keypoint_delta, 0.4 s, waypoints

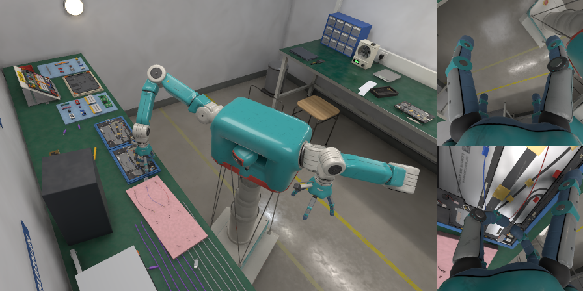R -316 1150 1115, -1 100 0, 96 1 29, 8, tips 0 -11 111, 90 0 114, 0 10 111, -87 0 116. L 397 843 649, 0 100 0, -84 0 55, 126, tips 0 73 123, 73 0 123, 0 -73 123, -73 0 123. Base. Camera 1181, 5 67 74, 100 -7 0

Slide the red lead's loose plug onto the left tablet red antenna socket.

R447487558509499494492499507t500502500i506500495m500498500r491500493 L500500500 B500500500
